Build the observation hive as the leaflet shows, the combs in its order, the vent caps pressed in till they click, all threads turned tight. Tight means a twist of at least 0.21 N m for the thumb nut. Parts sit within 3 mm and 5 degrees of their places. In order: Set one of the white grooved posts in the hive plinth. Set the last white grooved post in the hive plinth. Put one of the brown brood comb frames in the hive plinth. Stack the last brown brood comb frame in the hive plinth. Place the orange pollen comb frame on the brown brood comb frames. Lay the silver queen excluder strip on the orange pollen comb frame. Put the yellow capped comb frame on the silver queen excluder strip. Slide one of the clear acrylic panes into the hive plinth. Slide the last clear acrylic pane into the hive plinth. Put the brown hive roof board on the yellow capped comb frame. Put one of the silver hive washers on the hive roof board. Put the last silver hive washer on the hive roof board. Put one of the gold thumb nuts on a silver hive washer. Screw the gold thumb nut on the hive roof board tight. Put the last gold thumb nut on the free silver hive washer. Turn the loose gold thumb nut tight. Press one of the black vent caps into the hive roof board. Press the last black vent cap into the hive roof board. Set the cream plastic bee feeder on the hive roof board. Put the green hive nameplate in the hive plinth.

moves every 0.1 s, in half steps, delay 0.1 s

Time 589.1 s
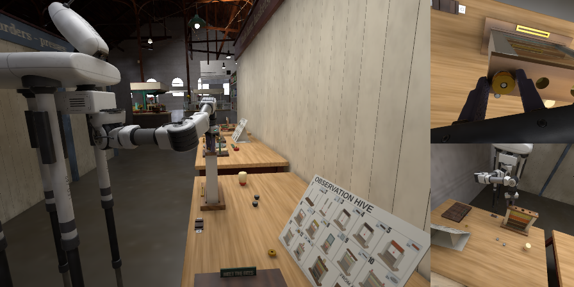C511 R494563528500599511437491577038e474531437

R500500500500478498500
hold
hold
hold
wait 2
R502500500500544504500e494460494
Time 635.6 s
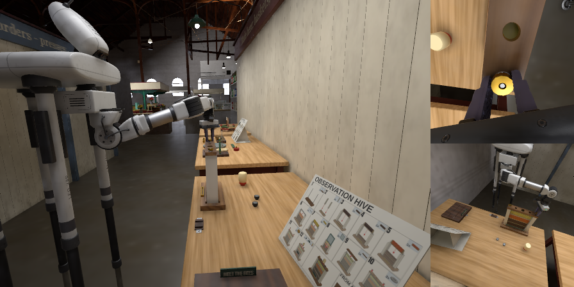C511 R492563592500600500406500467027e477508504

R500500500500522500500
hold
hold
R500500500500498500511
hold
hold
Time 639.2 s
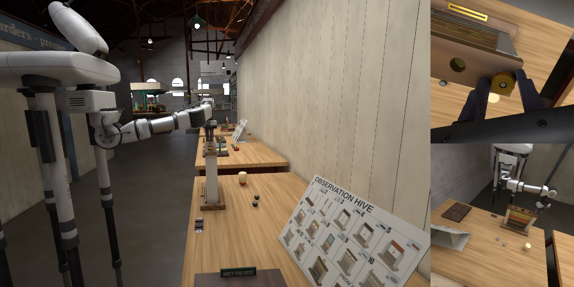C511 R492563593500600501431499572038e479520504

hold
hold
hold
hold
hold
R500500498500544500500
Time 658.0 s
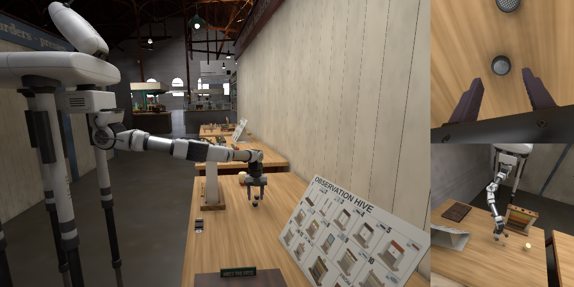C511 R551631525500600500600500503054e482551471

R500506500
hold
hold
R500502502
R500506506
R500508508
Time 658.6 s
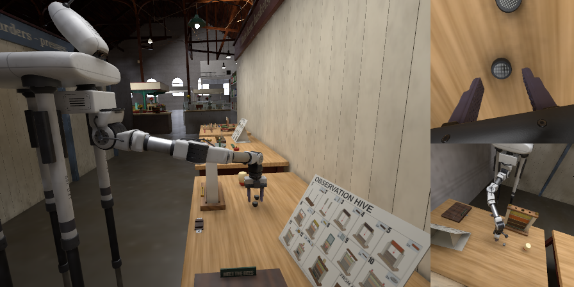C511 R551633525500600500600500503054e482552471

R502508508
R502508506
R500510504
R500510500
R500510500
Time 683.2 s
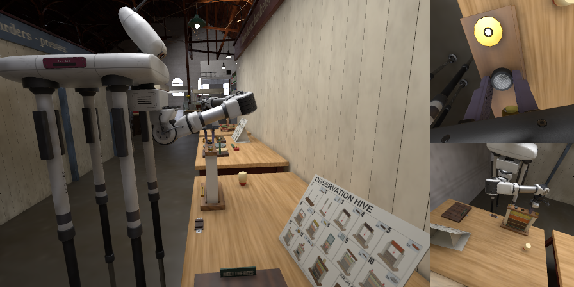C511 R492564577500600500600500504029e535506497

hold
hold
R498510500
R498506500
R498502500
R498498500
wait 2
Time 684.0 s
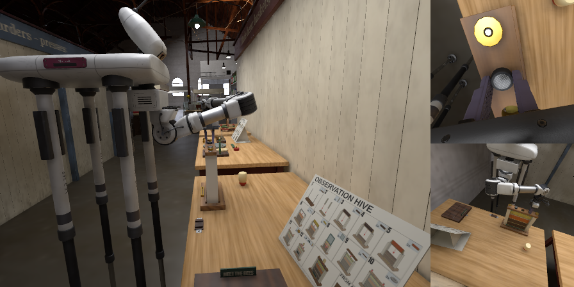C511 R492564577500600500600500504029e535506497

hold
R500500500
hold
hold
hold
R500500500500500500514
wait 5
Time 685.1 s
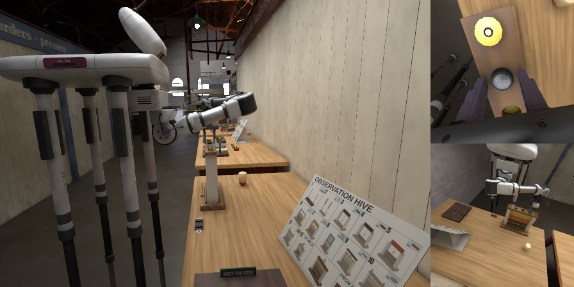C511 R492564577500600500600500504043e535506497

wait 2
R498476500
R502452500500500500505
R524444509
R549454522500500500514
R577494535
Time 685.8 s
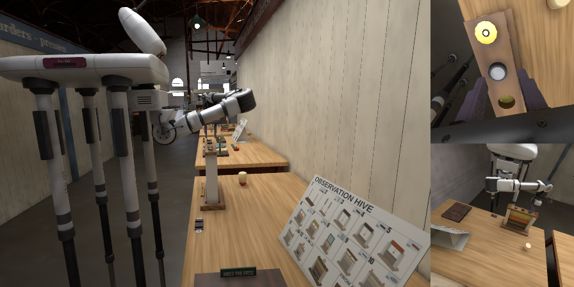C511 R497553579500600500600500504056e533502496

R596534546500500500510
R604552548
R604556548500500498509
R602558548
R600560546500500498507
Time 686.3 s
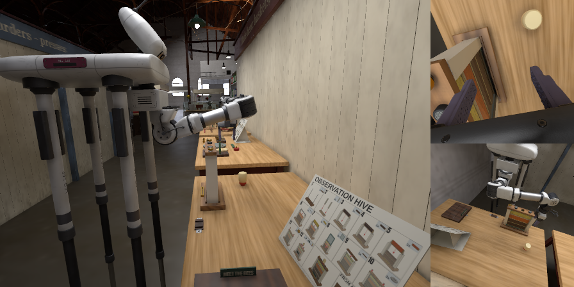C511 R524565591500600500600500504075e536511502

R593574541
R581590537500500498503
R561606528
R539616519
R520618511
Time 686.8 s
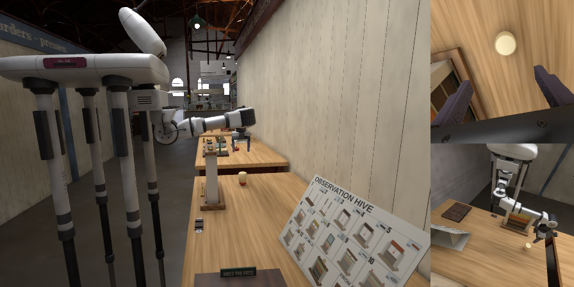C511 R543589600500600499600500504085e537525510

R506614504
R500600500
R498580500e498550500
R498556500e498540500
R498538500e498524500
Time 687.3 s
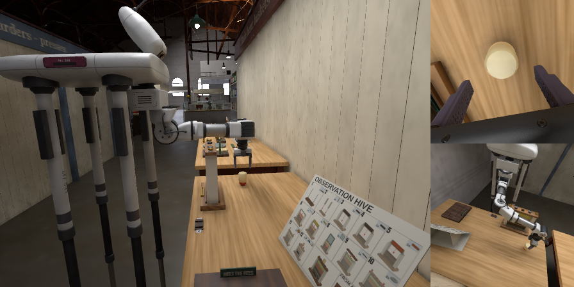C511 R544613600500600500600500504085e536538512

R500520500e500506502
hold
hold
R500498500
hold
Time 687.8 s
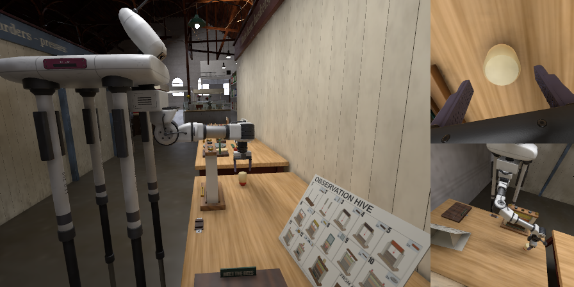C511 R544616600500600500600500504085e536539512

R500504502
R500506506
R500508506
R502508506
R502510502
R500510500
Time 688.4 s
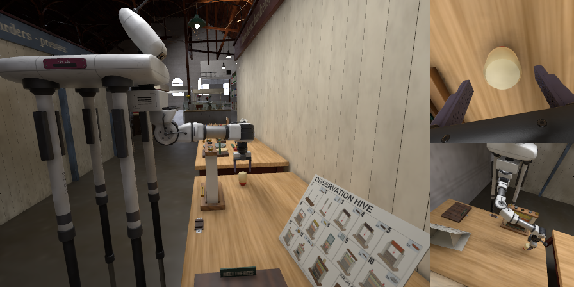C511 R544618602500600500600500504085e536540514

R500512500
R500512500
R500512500
R500510500
R500510500
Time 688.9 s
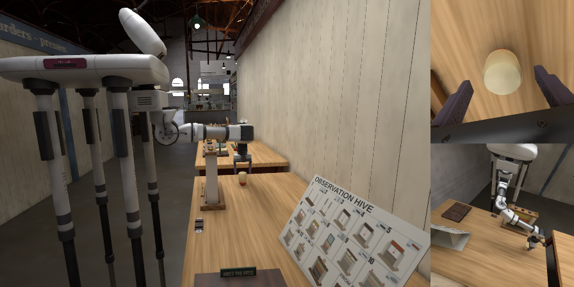C511 R544621602500600500600500504085e536542514

R500512500
R500512500
R500512500
R500510500
R500510500
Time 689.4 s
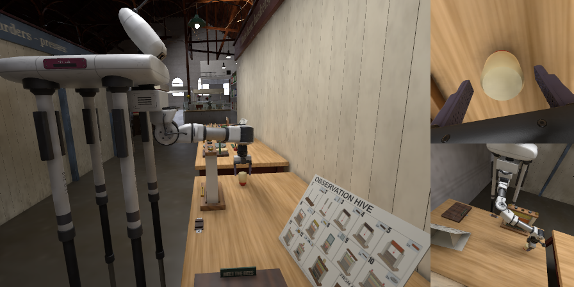C511 R544624602500600500600500504085e535544514

R500512500
R500512500
R500512500
R500510500
hold
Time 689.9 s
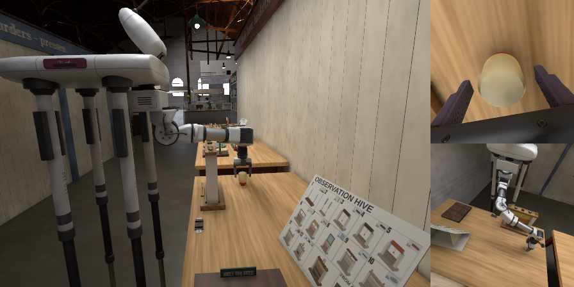C511 R545627602500600500600500504085e535545515

R500502500
R500500500500500500460
R500500500500500500460
R500500500500500500460
hold
R500500500500500500460
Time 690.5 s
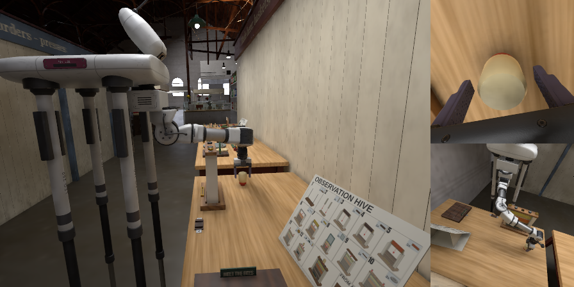C511 R544628602500600500600500504076e535545515

R500500500500500500468
hold
hold
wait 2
R500474500
R500446500
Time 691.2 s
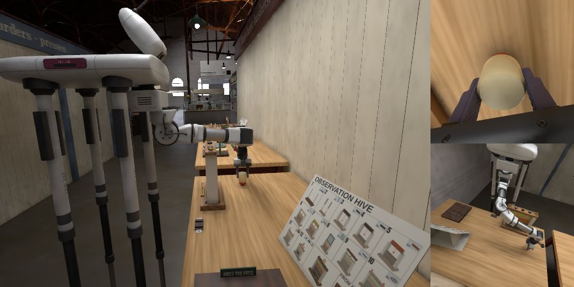C511 R544626602500600500600500504054e535544515

R500416500
R500398500
R500388500
R500386498
R502384496
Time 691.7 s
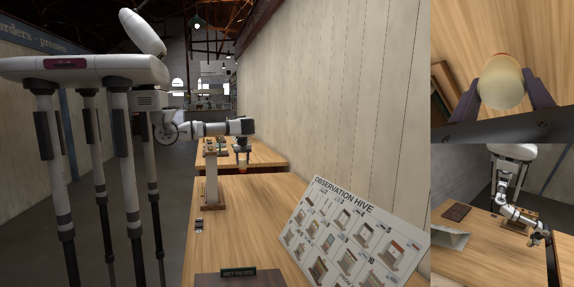C511 R544599601501600500600499504054e537530512

R506382490
R513382480
R521382473
R527384461
R534388451
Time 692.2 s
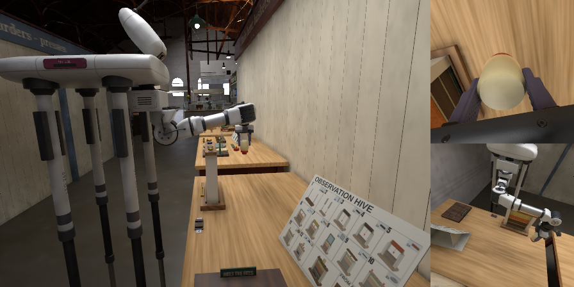C511 R548567595501600500600499504054e536514506

R538392445
R538398445
R534414449
R528430459
R521450471
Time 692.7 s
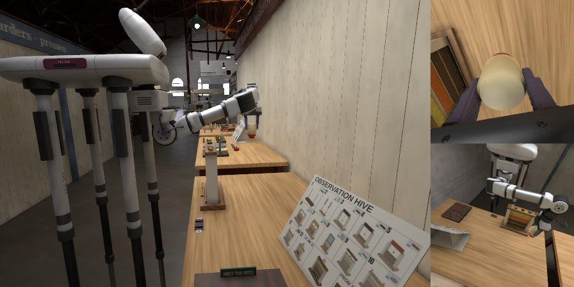C511 R557542582500600500600500504054e533503497

R515466481
R508484488
R502494496
hold
hold
hold
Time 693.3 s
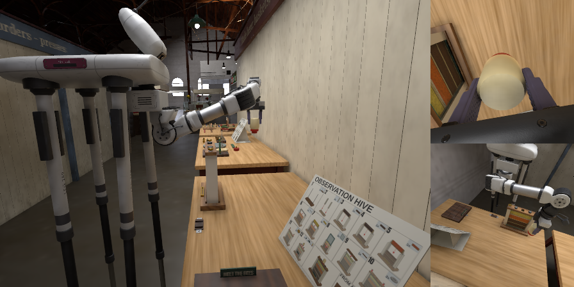C511 R559537579500600500600500504054e533500496

B494499500
B483497500
B470494500
B459492499
B450490499
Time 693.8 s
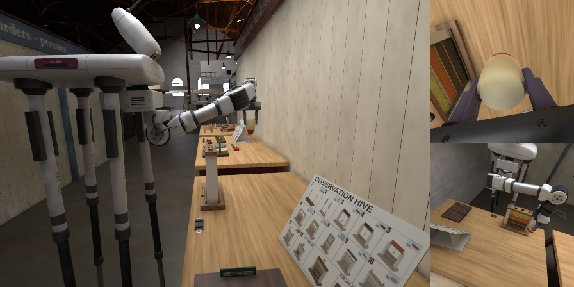C511 R548537576500600500600500504054e521500493

B443489499
B439488500
B437487500
B437487500
B441488499
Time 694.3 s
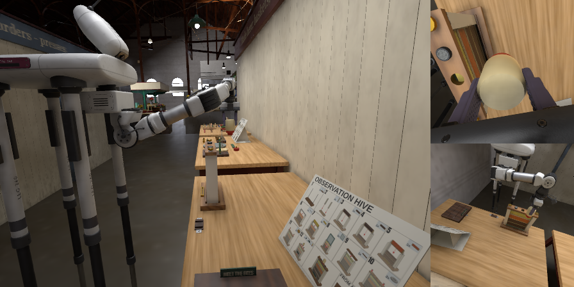C511 R516537568501600500600499504054e489500485

B447490499
B455492499
B464493500
B475495500
B487497500
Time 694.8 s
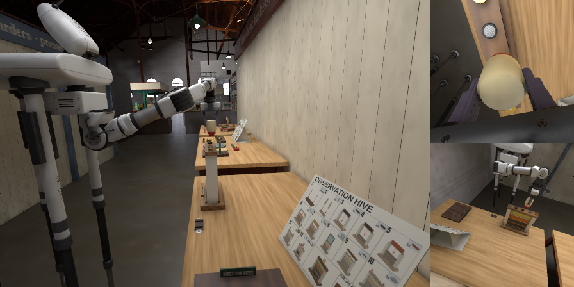C511 R493537563501600500600499504054e466500480

hold
hold
hold
hold
hold
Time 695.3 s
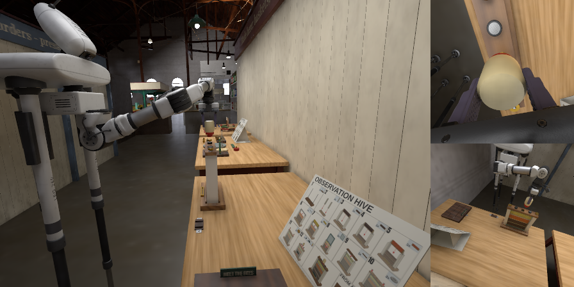C511 R493537563500600500600500504054e465501479

hold
R502502498500500502500
R504506488500500510500
R509512480499500518500
R511520482499500516500
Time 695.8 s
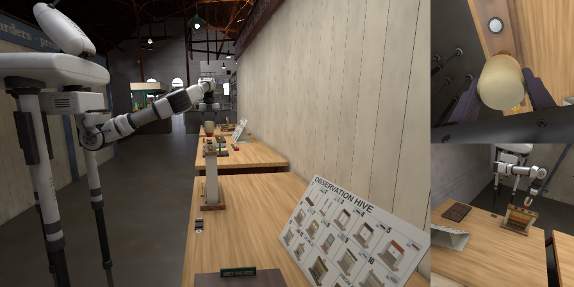C511 R493538560494600500600506504054e466503479

R506524490500500510500
R502514496
hold
hold
R498512502
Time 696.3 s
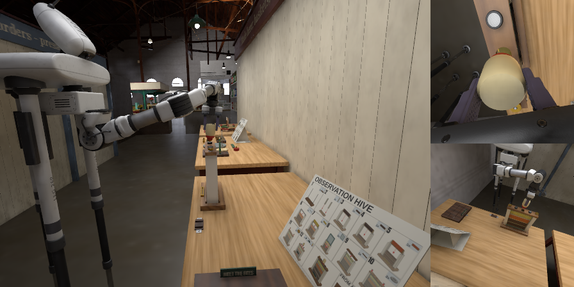C511 R494541559489599500599511504054e467505479

R498524504
R498528504
R500526504
R500522502
R498516500
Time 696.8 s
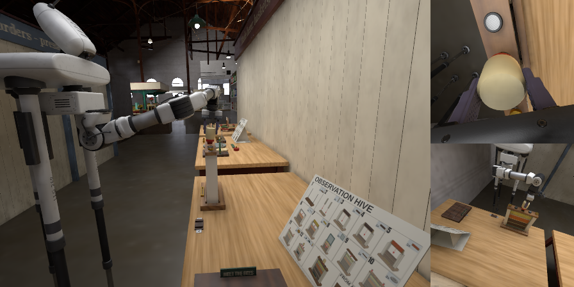C511 R494548560489599500599511504054e468508478

hold
hold
hold
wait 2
R500504500
R500508500
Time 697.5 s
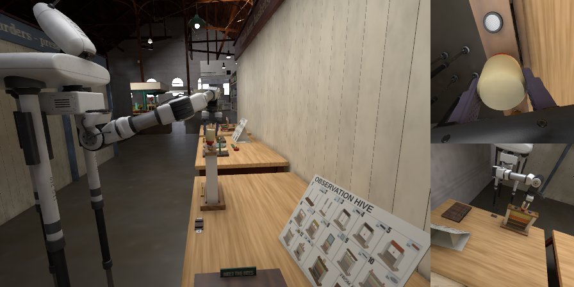C511 R494549560489599500599511504054e468508478

R502508500
R502506500
R500504500
R500504500
R502502500
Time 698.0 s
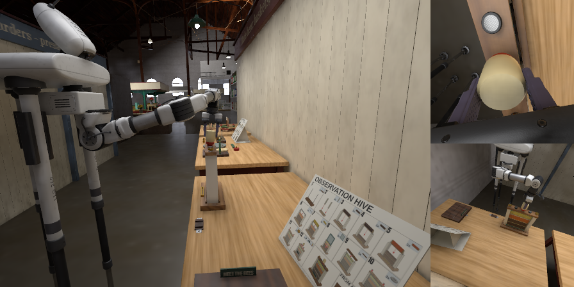C511 R494551560489599500599511504054e468509477

R502502500
R500502500500500496500
R498502500500500492500
R496502500500500490500
R494502502500500490500
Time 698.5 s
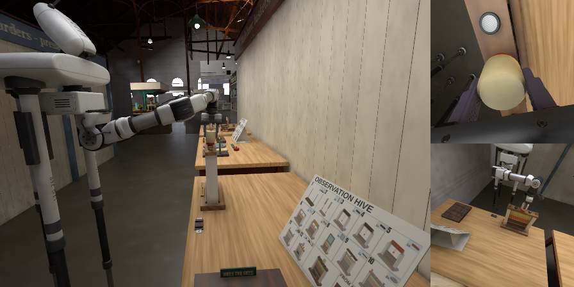C511 R494551560493600500600507504054e468509477

R494502502500498490500
R496504500500500492500
R498508500
R500510500500500498500
R500512500
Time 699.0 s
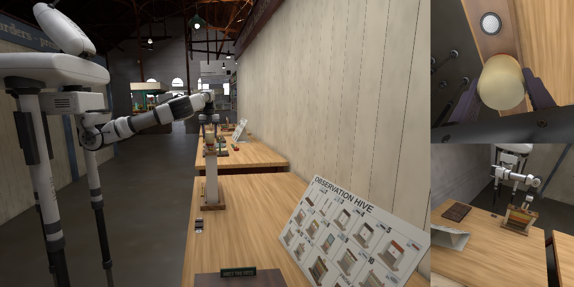C511 R493553560500600500600500504054e468508474

R500512500
hold
hold
R500500500
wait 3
R500500500500500500521
hold
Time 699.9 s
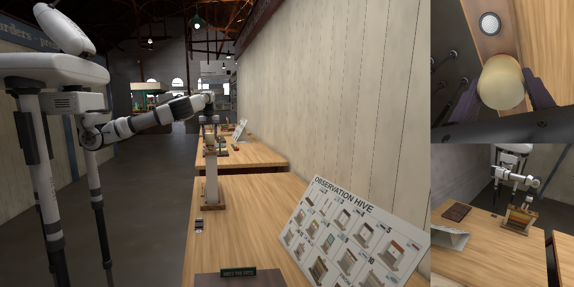C511 R493554560500600500600500504054e468509474

hold
hold
hold
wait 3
R500478500
R500452498
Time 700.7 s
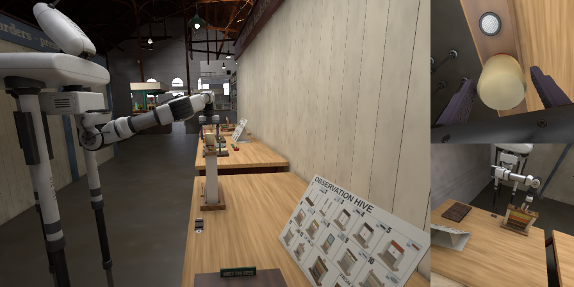C511 R493554560500600500600500504075e468508474

R502424492500502500500
R503414480500506500496
R508450442500516500500
R513500402500526500492
R518536385500532500500
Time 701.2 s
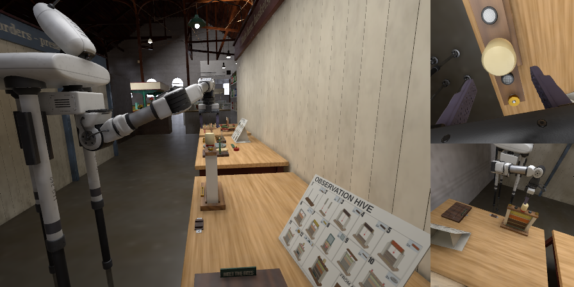C511 R494538554500600500600500498075e465501471

R516552382500532502497
R516560384500532502500
R516560384500532500496
R516558384500532500500
R516558384500532500497
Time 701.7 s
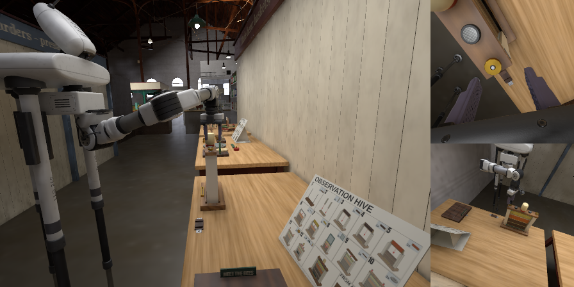C511 R498553520500600500594500466060e458507437

R516558384498532500500
R516558384498532502496
R516558382500532502500
R514558382500532500497
R514560382500532500500
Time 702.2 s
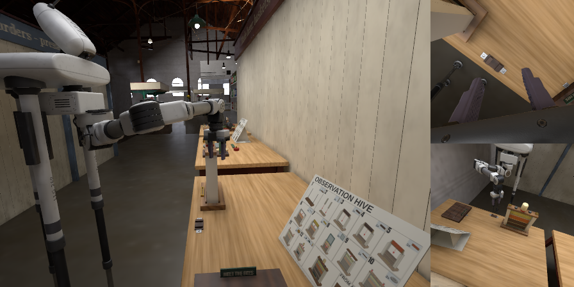C511 R503569488500600500579500439050e445515416

R516558384500532500496
R516558384500532500500e455538453
R516558384498532500497
R516560384498532500500
R516560384498532500497
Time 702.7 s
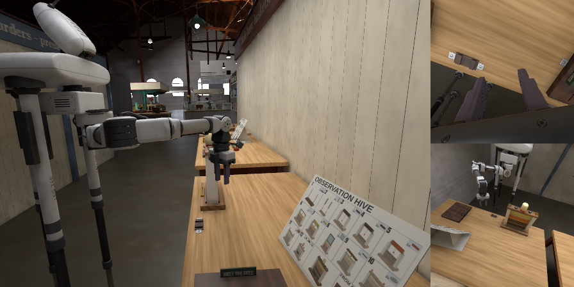C511 R507585457499600500558501418043e433524403

R516558384500532498500
R514558384500532498496
R514558384500532500500
R514558384498532500497
R516556388498530500500
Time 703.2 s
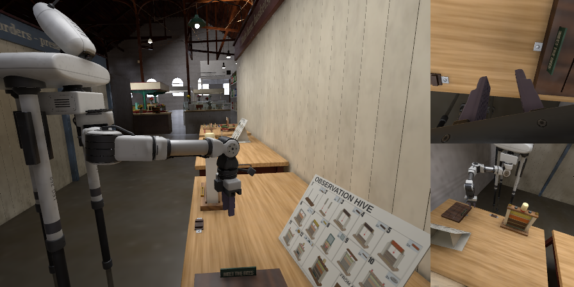C511 R510599429499600501533501406036e426531398

R513554394500528500500
R513546410500526498500
R508538426498520500497
R508526446498514500500
R505518464498510498500
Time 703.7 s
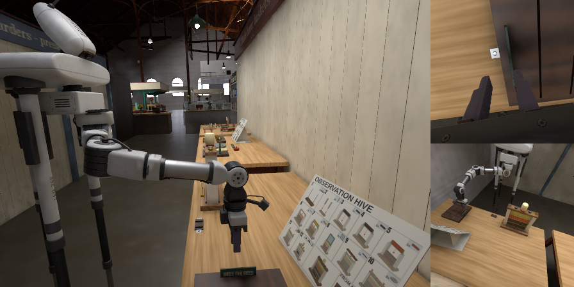C511 R514613401499600500508501400030e426539398

R503508482
R500502494500502500500
hold
hold
hold
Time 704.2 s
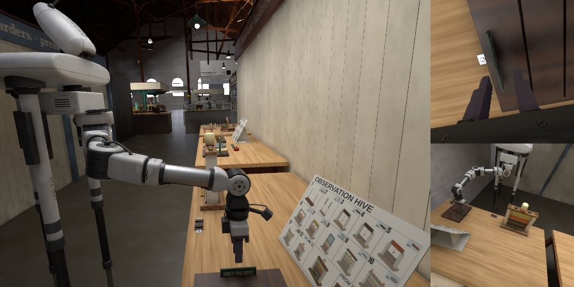C511 R514615398500600500504500400030e426540398

hold
R502520506
R502542512
R502554514
R502552512
R502542506
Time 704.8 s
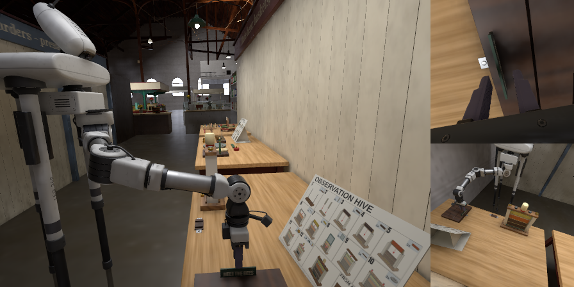C511 R515624400500600500504500400030e427545400

R500530502
R500514500
R500504500
R500500500
R500500500500500500470
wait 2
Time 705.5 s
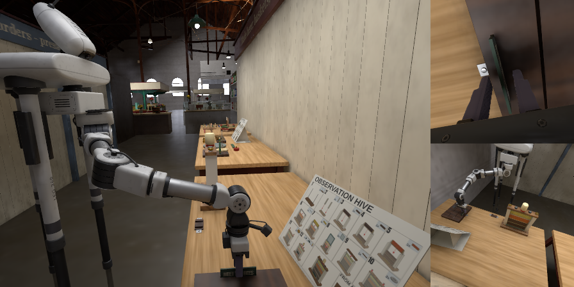C511 R515629400500600500504500400030e428547400

hold
hold
hold
hold
hold
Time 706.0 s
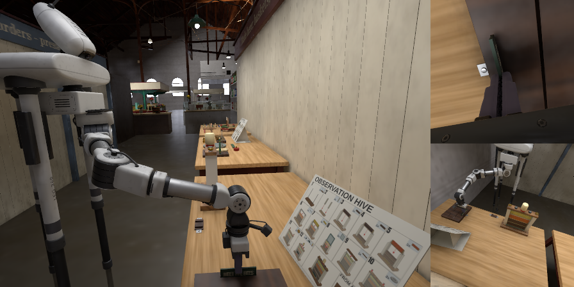C511 R515629400500600500504500400003e428547400

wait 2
R500478500
R500450500
R500422500
R496406506500498500500
R479406527500492500500e473454481
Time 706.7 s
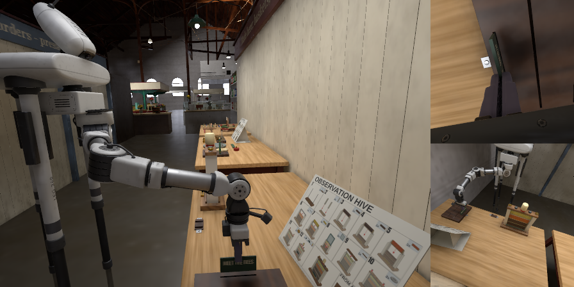C511 R515614401500600500504500400003e426539398

R460420553500486502500
R442454576500478502500
R429488592500474502500
R423506600502472502500
R423508604502472504500
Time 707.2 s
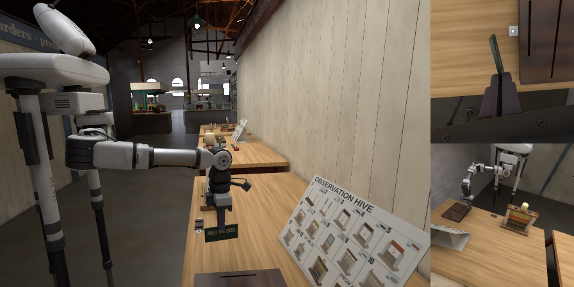C511 R501603418500600499522499402003e417532393

R421510604500472504500
R421510604500472502500
R423510602500472502500e494508498
R425510604500470502500e504508500
R429510608500470502500
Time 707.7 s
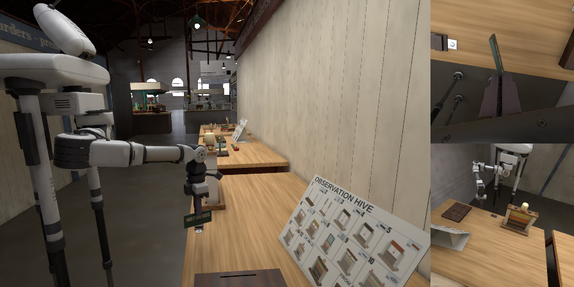C511 R480606446498600498546499411003e411531391

R432510612500470502500
R440510614500470500500
R450510616498468498500
R460510619498468498500
R468510623498468496500e604520569
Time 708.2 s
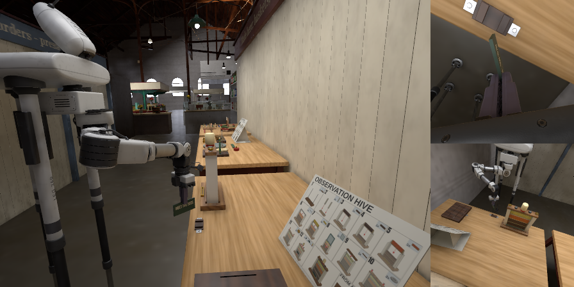C511 R463608479500600495572497431003e429532400

R478510625496466494500
R488508626496466494500
R500508626496466492500
R508510626494468492500e594516629
R516510627494468490500e578516633
